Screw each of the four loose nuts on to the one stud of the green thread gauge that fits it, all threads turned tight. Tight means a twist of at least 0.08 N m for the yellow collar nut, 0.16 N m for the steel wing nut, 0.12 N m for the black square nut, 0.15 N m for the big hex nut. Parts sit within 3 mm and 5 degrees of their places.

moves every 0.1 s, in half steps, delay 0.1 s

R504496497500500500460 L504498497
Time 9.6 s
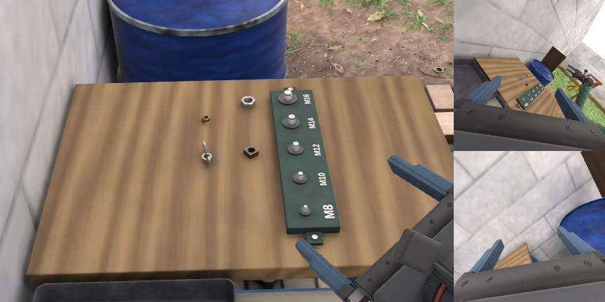C542 R533611538402513511516538591110e664696565 L528609353452523585575461553110e624688256

R500506490497500496460
R492524479492502489460 L502496500
R484548464484504478460 L502496500
R479566449478504469471
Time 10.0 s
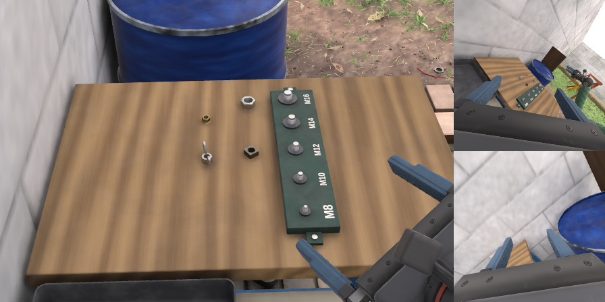C542 R531617534403522511520543588060e662695566 L528609353452523585575461553110e624688256

R475576439475506464500
R474580435475510460500e444450526
R474578432474510458500e432440526
R473574426474512458500e424426530
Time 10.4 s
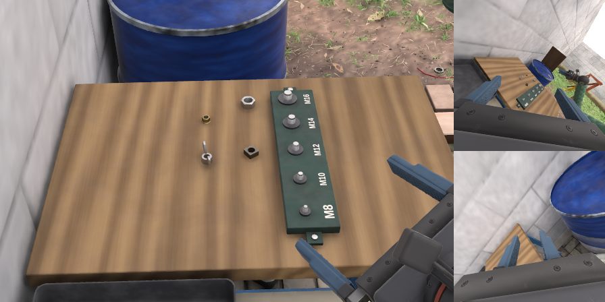C542 R525634521414550510539550577041e652685571 L528609353452523585575461553110e624688256

R472566424478512457500e416410533
R474560419482510456500e408392530
R478546431487508462500e417396525
R487528449491506471500e438410519
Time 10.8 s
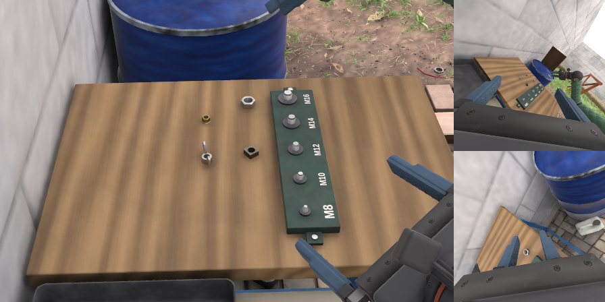C542 R518648505434575509560545567041e635665577 L528609353452523585575461553110e624688256

R491516463492504479500e457412520
R494512468493504483500e459422511
R495514470493504483500
R492518467493506481500
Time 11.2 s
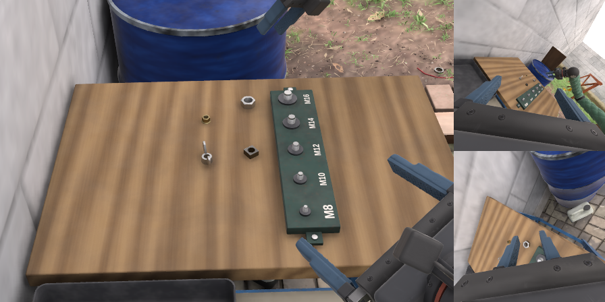C542 R516652498446584507568538562041e627650580 L528609353452523585575461553110e624688256

R487524462493508481500e432534461
R486528454493508483500e427566446
R485534450493508483500
R483536450494508489500e444536457
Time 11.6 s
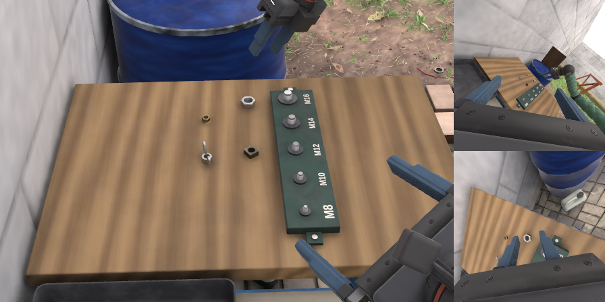C542 R513659489459591506577531556041e614658571 L528609353452523585575460553110e624688256

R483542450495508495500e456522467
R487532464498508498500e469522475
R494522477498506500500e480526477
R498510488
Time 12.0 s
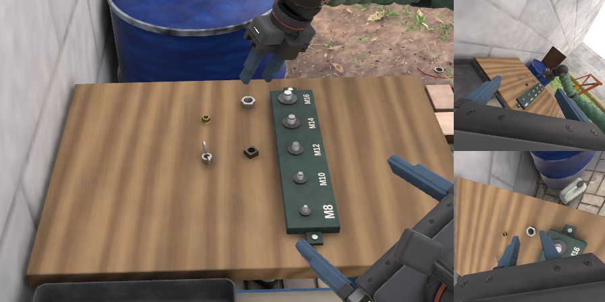C542 R509667481461592506581531550041e607662566 L528609353452523585575461553110e624688256

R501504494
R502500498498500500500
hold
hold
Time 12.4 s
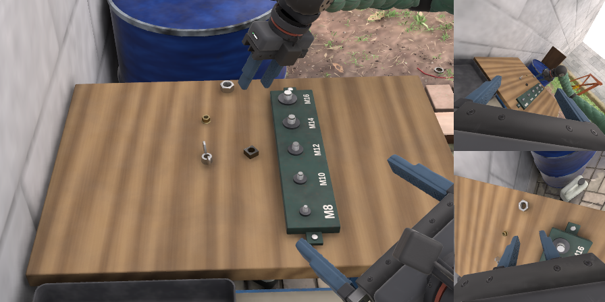C542 R509668480461592505581531550041e607663566 L528609353452523585575461553110e624688256

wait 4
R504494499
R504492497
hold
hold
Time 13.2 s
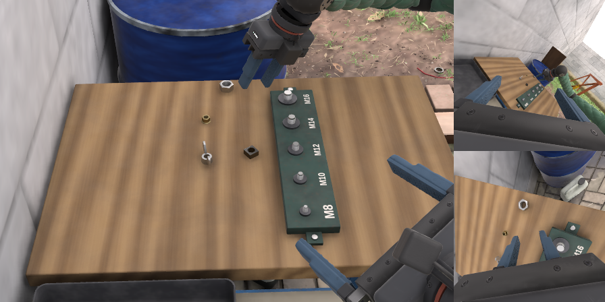C542 R509667480461592505581531550041e607663566 L528609353452523585575461553110e624688256

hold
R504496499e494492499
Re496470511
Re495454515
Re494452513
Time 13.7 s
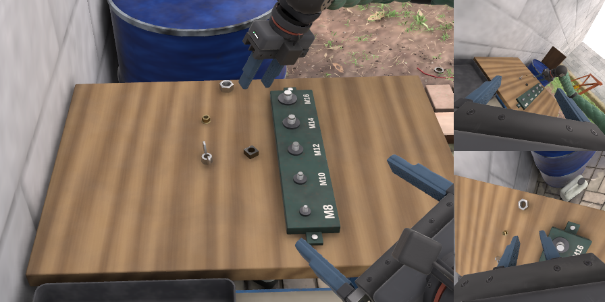C542 R509667480461592506581531550041e607656569 L528609353452523585575461553110e624688256

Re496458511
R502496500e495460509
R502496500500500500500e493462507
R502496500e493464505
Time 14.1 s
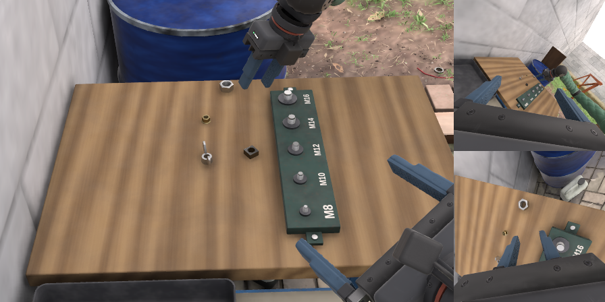C542 R509667480461592506581531550041e608645572 L528609353452523585575461553110e624688256

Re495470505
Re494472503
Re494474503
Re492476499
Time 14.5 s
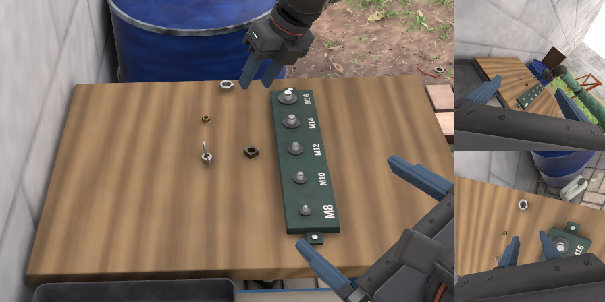C542 R509667480461592506581531550041e608637574 L528609353452523585575461553110e624688256

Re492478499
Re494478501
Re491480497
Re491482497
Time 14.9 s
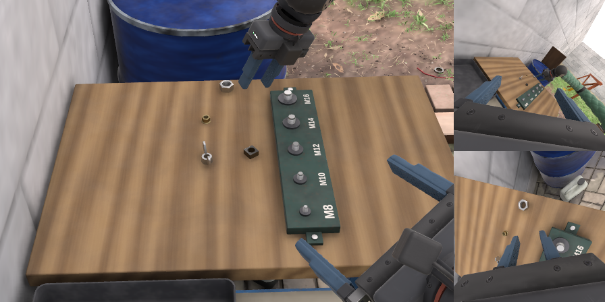C542 R509667480461592506581531550041e608631576 L528609353452523585575461553110e623688256

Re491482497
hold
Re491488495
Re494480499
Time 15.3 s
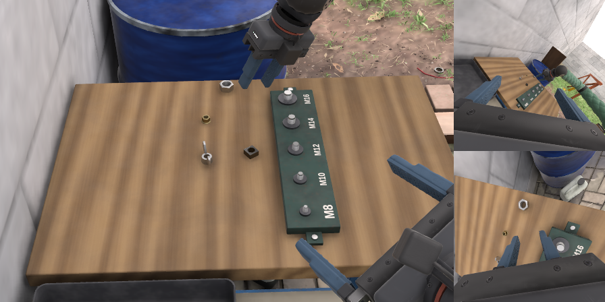C542 R509667480461592506581531550041e608627576 L528609353452523585575461553110e624688256

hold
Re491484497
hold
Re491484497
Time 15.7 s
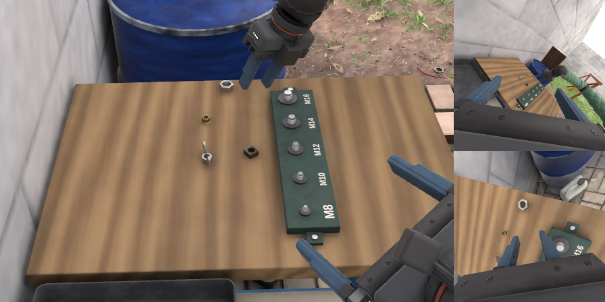C542 R509667480461592506581531550041e609622576 L528609353452523585575461553110e624688256

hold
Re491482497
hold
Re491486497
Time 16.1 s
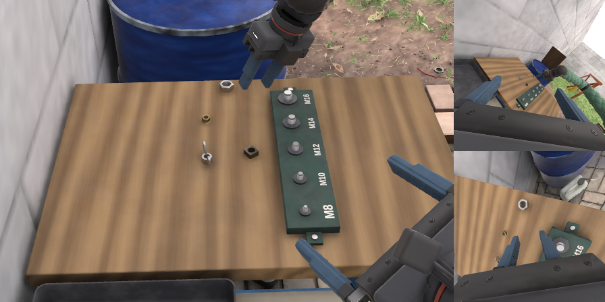C542 R509667480461592506581531550041e609619577 L528609353452523585575461553110e624688256

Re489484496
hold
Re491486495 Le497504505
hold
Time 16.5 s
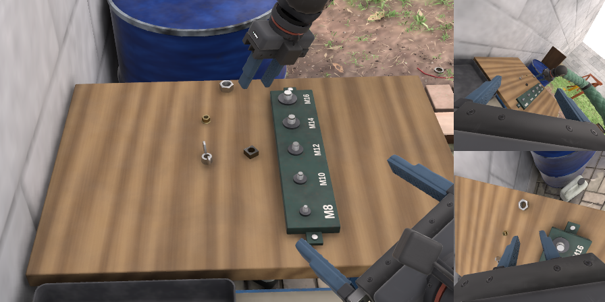C542 R509667480461592506581531550041e609615577 L528609353452523585575461553110e624688256

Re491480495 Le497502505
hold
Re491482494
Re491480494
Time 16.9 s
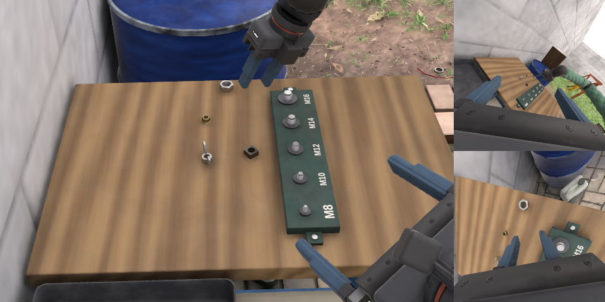C542 R509667480461592505581531550041e609612577 L528609353452523585575461553110e624688256

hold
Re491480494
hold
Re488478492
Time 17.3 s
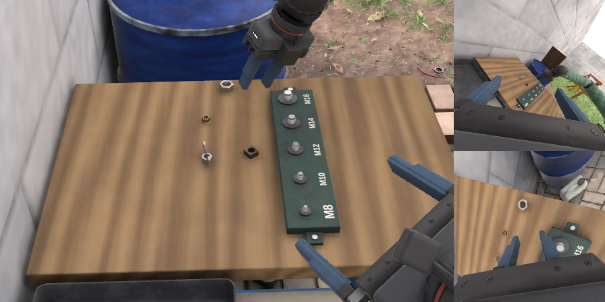C542 R509667480461592506581531550041e609608577 L528609353452523585575461553110e623688256

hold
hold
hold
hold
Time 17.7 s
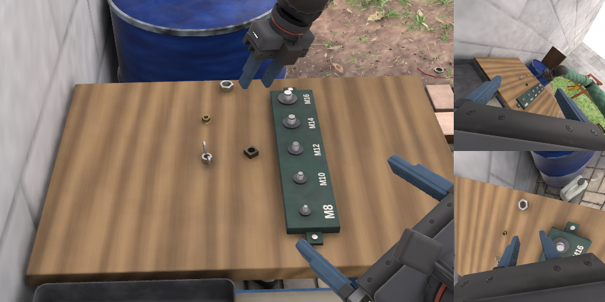C542 R509667480461592506581531550041e609606576 L528609353452523585575461553110e624688256

R491490516500504502500
R476486535500508502500
R466492547498510502500
R460498552498512502500
R471502542498510502500
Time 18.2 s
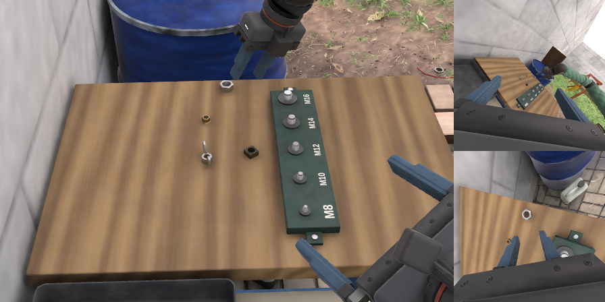C542 R503666488461592507583532545041e610607577 L528609353452523585575461553110e624688256

R482504525500506500500
R492502512
R498498502500502502500
hold
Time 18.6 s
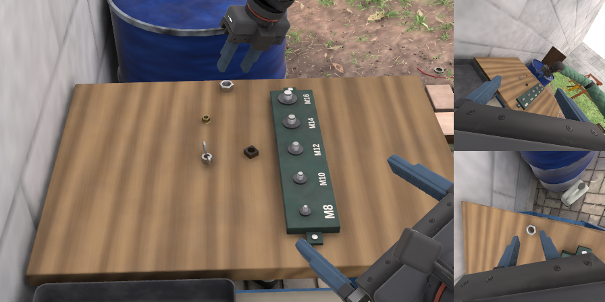C542 R499668493461592509585533541041e611608578 L528609353452523585575461553110e624688256

hold
hold
hold
hold
R498504500498500486500
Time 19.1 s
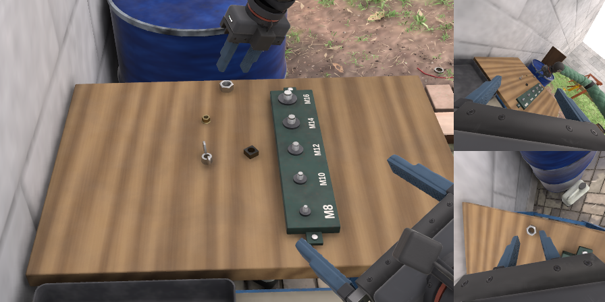C542 R499668493460591509585533541041e611608578 L528609353452523585575461553110e624688256

R496512501495500472500e457480475
R492518501491500459500
R492520501489500451500
R494524501491500459500
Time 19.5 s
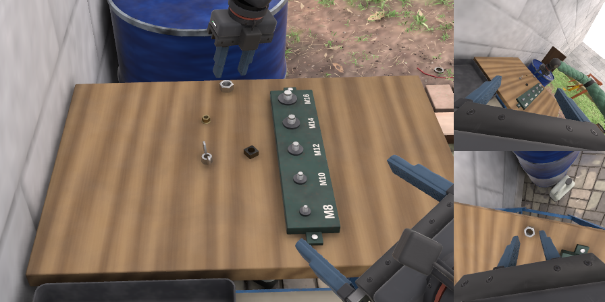C542 R497672494487599503591510540041e602604572 L528609353452523585575461553110e624688256

R498524498493500473500
R502524500
R502522500499500496500
hold
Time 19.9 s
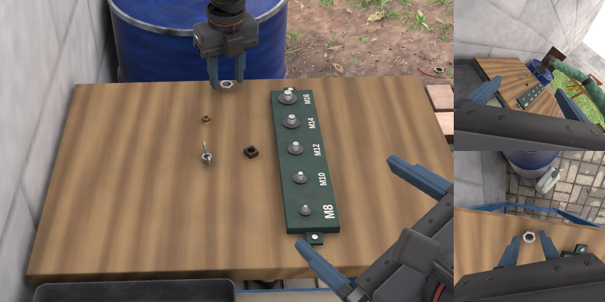C542 R497678494500600500592500539041e598605570 L528609353452523585575461553110e624688256

R502502498
hold
hold
R502496500500500500460
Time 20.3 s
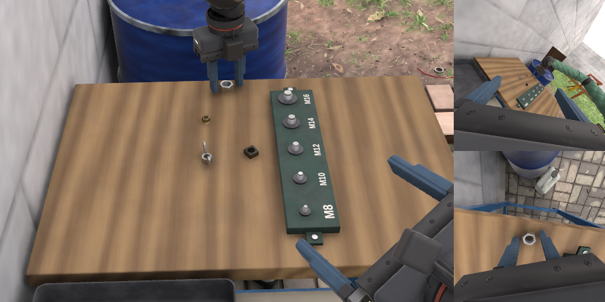C542 R497679494500600500592500539041e597605570 L528609353452523585575461553110e624688256

hold
hold
hold
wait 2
R504476497500498500500
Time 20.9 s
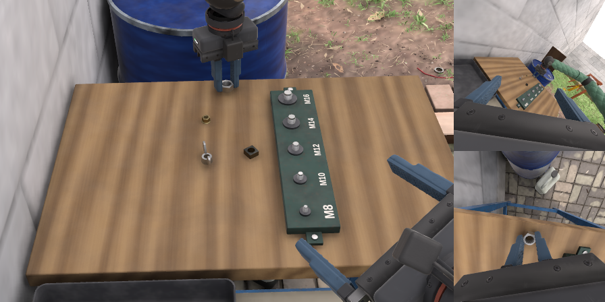C542 R497679494500600500592500539023e597605570 L528609353452523585575461553110e624688256

R508456497500490500500
R515440493500460502500e497484496
R524436488500430500500e500484498
R539446481500412500500e504488501
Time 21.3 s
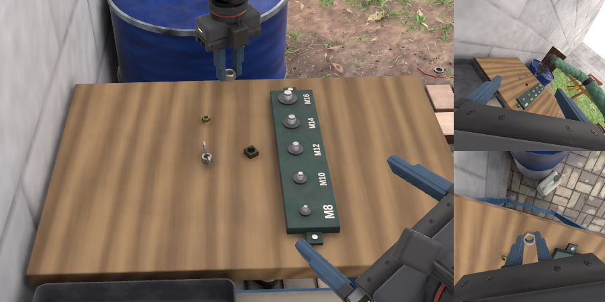C542 R499668493500600500577500563023e599602571 L528609353452523585575461553110e624688256

R552468474500408500500
R560482471500406500500
R563490468500406500500
R563498468500406500500
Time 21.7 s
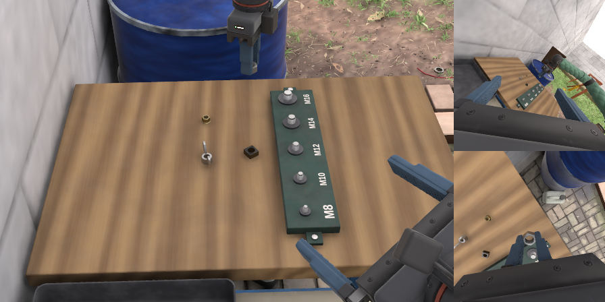C542 R511664487499600500518500598023e604604574 L528609353452523585575461553110e624688256

R562504469500410500500e504500501
R556508470500422498500
R546512476500436498500
R532514484500456500500
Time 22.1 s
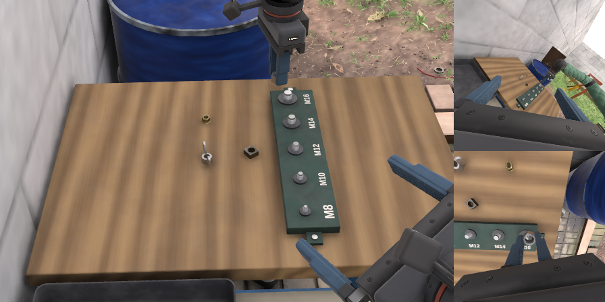C542 R523666481500600500460500592023e607605575 L528609353452523585575461553110e624688256

R519510491500474500500
R511504494500486500500
R506500497500494500500
hold
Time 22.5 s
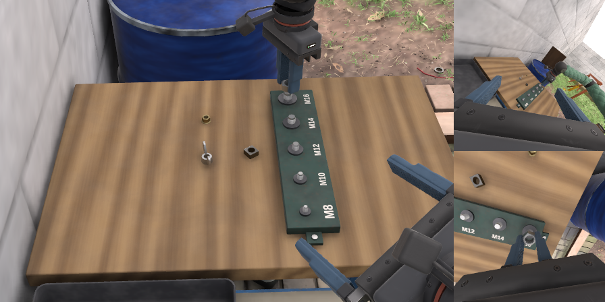C542 R525668480500600500448500586023e607606576 L528609353452523585575461553110e623688256

hold
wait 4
R502500500
R502502500
R502504500
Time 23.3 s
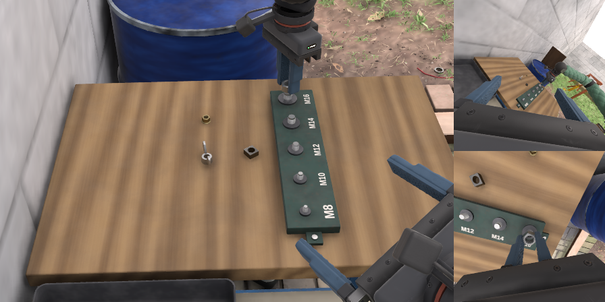C542 R525669480500600500448500586023e607606576 L528609353452523585575461553110e624688256

R502504500
R502506500
R504506497
R504506497
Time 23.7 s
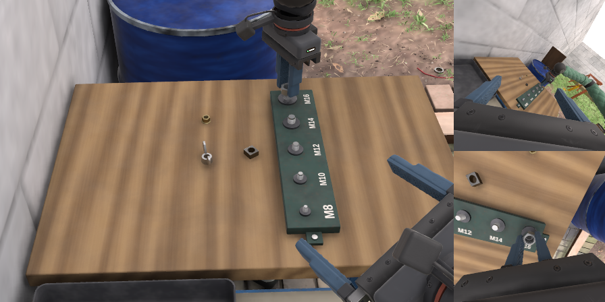C542 R525671480500600500448500586023e607606576 L528609353452523585575461553110e623688256

hold
R502500500
hold
hold
R502496500500544500500
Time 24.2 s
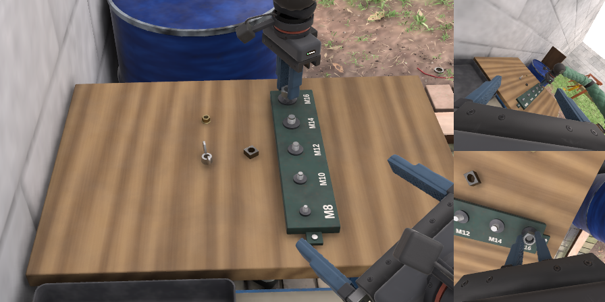C542 R525672480500600500448500586023e607606576 L528609353452523585575461553110e624688256

R502496500500592500500e491496495
R502496500500610500500
R502496500500612500500
R502496500500610500500e488492492
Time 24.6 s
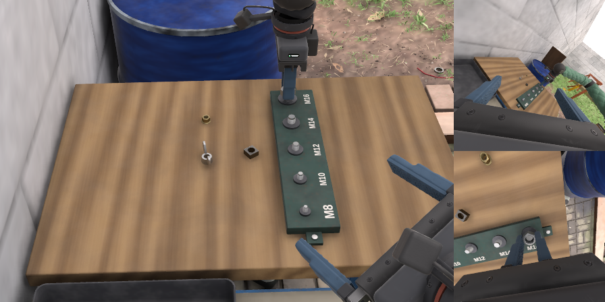C542 R525672480500600500520500598023e607607576 L528609353452523585575461553110e624688256

R502496500500610500500
R502496500500612500500
R502496500500612500500
R502496500500612500500e489498494
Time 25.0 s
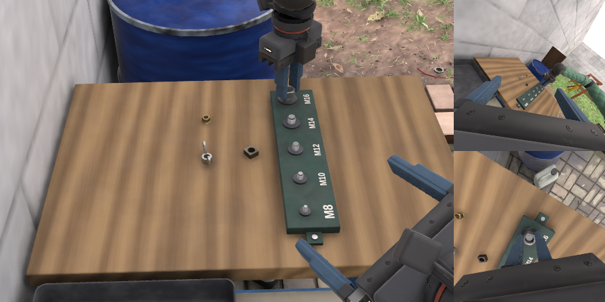C542 R525672480500600500591500541023e608607576 L528609353452523585575461553110e623688256

R502496500500610500500
R502496500500610500500
R502496500502612500500e489492494
R502496500500612500500
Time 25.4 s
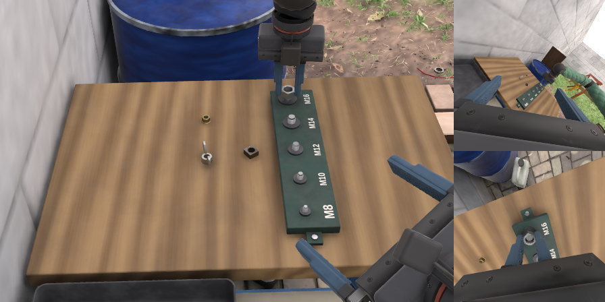C542 R525672480500600500592500461023e607606576 L528609353452523585575461553110e624688256

R502496498500614500500
R502496500502610500500
R502496498500614500500e489494494
R502496498500610500500
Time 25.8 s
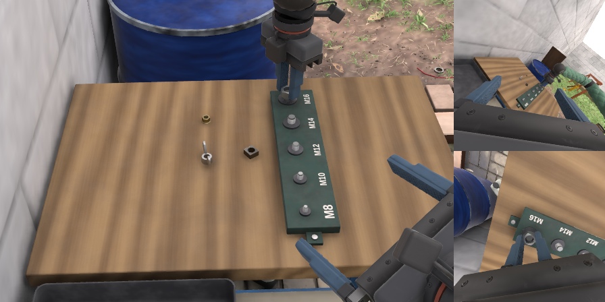C542 R525672480500600500543500410023e607606576 L528609353452523585575461553110e624688256

R502496498500612500500
R502496500500614500500
R502496500500612500500e488492492
R502496498500612500500
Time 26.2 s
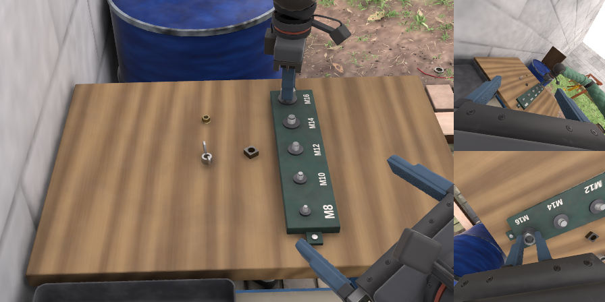C542 R525672480500600500462500407023e607606576 L528609353452523585575461553110e624688256

R502496498500612500500
R502496498500612500500
R502496500500610500500e488494492
R502496500500592500500
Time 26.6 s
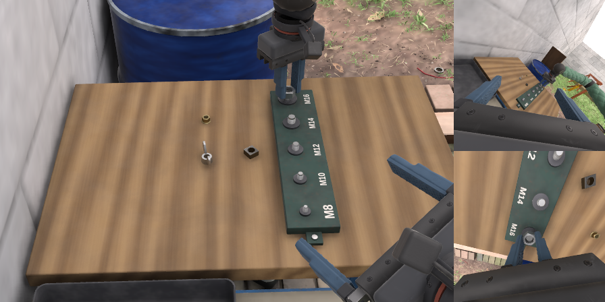C542 R525672480500600500406500465023e607606576 L528609353452523585575461553110e623688256

R502496500500570500512
R502496500500540500500
hold
hold
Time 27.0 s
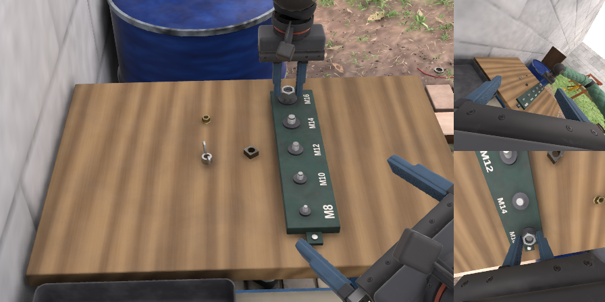C542 R525672480500600500400500498035e607606576 L528609353452523585575461553110e623688256

R504496497500492500500
R504498497500454500500
R502498500500412500500
R502498500500390500500e489496494
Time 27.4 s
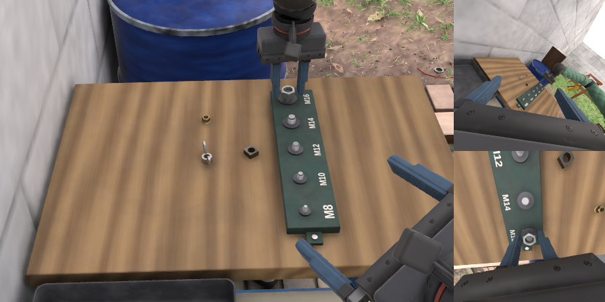C542 R525672480500600500406500466035e607606576 L528609353452523585575461553110e623688256

R502496500500386500500
R502496498500388500500
R502498498500388500500e489494494
R502496500500388500500
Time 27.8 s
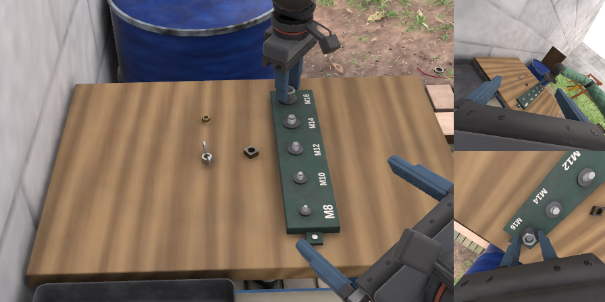C542 R525673480501600500462500407035e607606576 L528609353452523585575461553110e624688256

R504494499500386502500
R504498499500386500500
R502496500500388500500e489498494
R502496498500388500500
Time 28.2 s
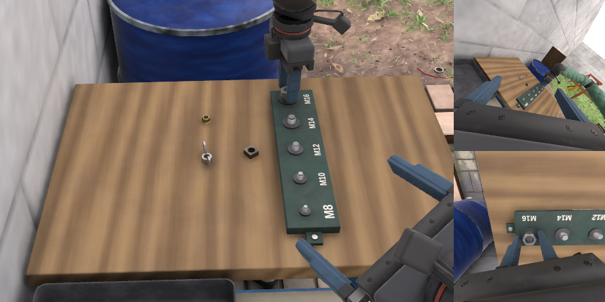C542 R525672480500600500553500415035e607606576 L528609353452523585575461553110e624688256

R502496498500390500500
R502498500500388500500e491496495
R502496500500388502500
R504496497500390502500
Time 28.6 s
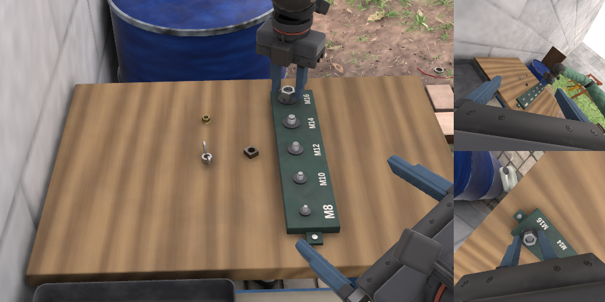C542 R525672480500600500596500472035e607606576 L528609353452523585575461553110e624688256

R504496497502388500500e486498492
R502496500502388500500
R502496500500388500500e488494492
R502498500500388500500
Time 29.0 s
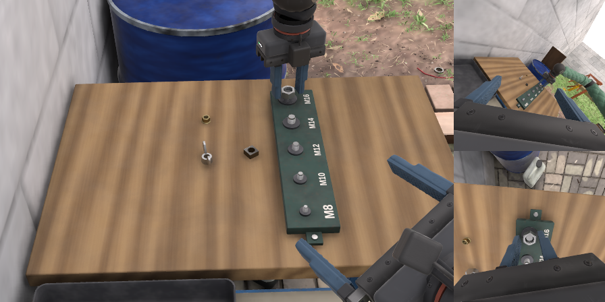C542 R525673480500600500586500551035e607606576 L528609353452523585575461553110e624688256

R502496498500386500500
R504496499500390500500
R502496500500388500500e491496495
R502496500500390500500
